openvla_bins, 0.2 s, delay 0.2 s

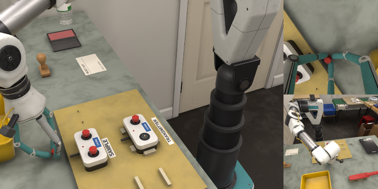R -220 140 757, 15 74 66, -80 -30 52, 15, tips 0 -16 200, 9 5 199, -13 8 199. Camera 587, -1 -79 -61

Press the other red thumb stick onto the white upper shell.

128 128 128 128 128 128 21 128 128 128 128 128 128 127 129 129
